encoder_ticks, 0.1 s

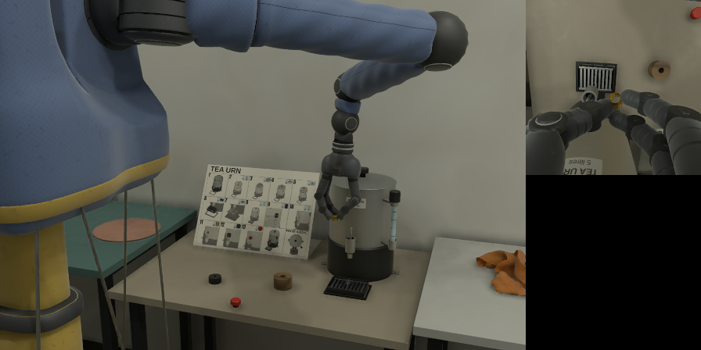R joints 81 47 -102 96 -71 -4 40, 740 -317 241, -4 5 -100, -15 99 6, 1, tips 0 -12 176, 15 18 178, -15 6 176. Torso joints 922. Base. Camera -774 -907 779, 85 46 -26, 48 -88 -1
2974,2588,883,3143,1237,1999,2498,1,0,-12,176,15,18,178,-15,6,176,922,0,0,2048

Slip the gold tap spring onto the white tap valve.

2989,2593,874,3096,1236,2022,2451,0,0,-6,174,15,8,175,-15,5,176,922,0,0,2048
